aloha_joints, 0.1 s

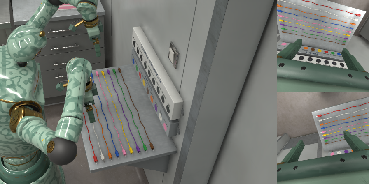R joints 151 62 -90 126 -103 136 -162, 342 -259 320, 12 0 -99, -1 100 0, 110. L joints 151 20 -95 89 -95 124 -152, 435 60 382, 13 0 -99, 0 100 0, 110. Torso joints 230. Base. Camera 220 -1159 1269, 24 68 -69, 96 -29 5
[2.631, 0.341, -1.653, 1.558, -1.653, 2.156, -2.645, 1.00, 2.629, 1.089, -1.568, 2.207, -1.804, 2.376, -2.822, 1.00, 0.230, 0.000, 0.000, 0.000]

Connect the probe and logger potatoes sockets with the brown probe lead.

[2.589, 0.456, -1.662, 1.717, -1.742, 2.028, -2.548, 1.00, 2.526, 0.998, -1.541, 2.193, -1.871, 2.198, -2.676, 1.00, 0.230, 0.000, 0.000, 0.000]
